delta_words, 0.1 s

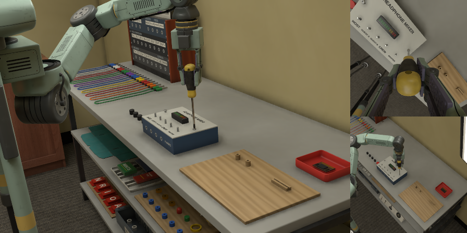R 17 350 1285, 0 100 0, 96 0 -27, 30. Base. Camera 576, -3 34 94, 100 8 0

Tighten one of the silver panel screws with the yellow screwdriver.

R down 5 ccw 2 close 11
